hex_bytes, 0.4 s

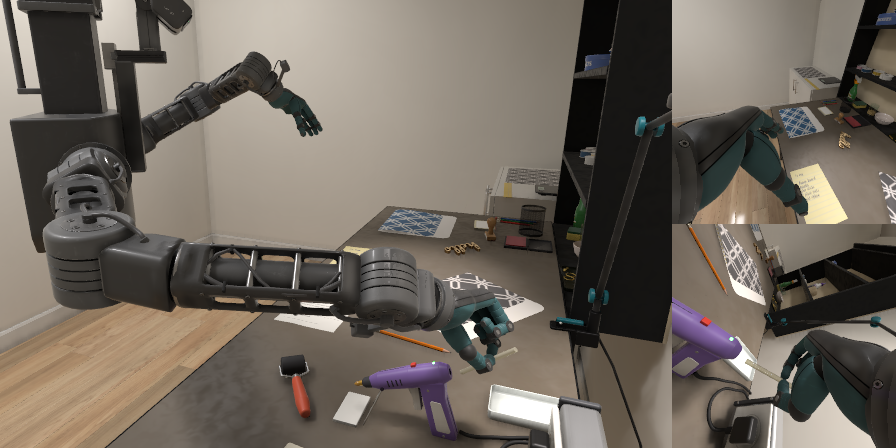R 222 361 564, 62 77 -17, 50 -22 84, 0, tips 18 35 106, 20 51 107, 7 45 64, -10 42 58. L -71 128 1351, 50 85 -16, -32 0 -95, 96, tips 15 12 123, 21 -106 124, 4 -106 125, -13 -107 122. Base. Camera 514, 0 29 96, 100 0 0

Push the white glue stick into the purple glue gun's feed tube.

89982680A8037FB834FFF800800800800800800800800800800800800800800800800800800000800800800800800800800800800800800800800800800
